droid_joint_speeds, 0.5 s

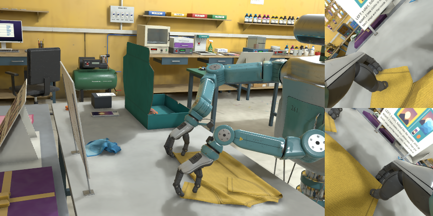R joints 90 38 -106 91 44 -53 76, 599 -188 16, 1 0 -100, 100 -1 1, 34, tips 15 23 124, 21 72 125, 4 72 125. L joints 63 5 -43 55 17 -65 33, 684 100 16, 0 -1 -100, -100 1 0, 35, tips 15 -22 124, 21 -71 126, 4 -72 125. Torso joints 279. Base. Camera 1131 968 568, -35 -90 -27, -94 35 5

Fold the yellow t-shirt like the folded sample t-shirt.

[0.00, 0.02, 0.00, 0.06, -0.02, -0.03, 0.03, 0.80, 0.000, 0.008, 0.000, 0.000, -0.012, 0.000, 0.000, -0.015, 0.000, -0.01, 0.05, -0.07, 0.11, 0.03, -0.04, 0.08, 0.82, 0.000, -0.011, 0.000, 0.000, 0.017, 0.000, 0.000, 0.012, 0.002, -0.002, 0.000, 0.000, 0.000]
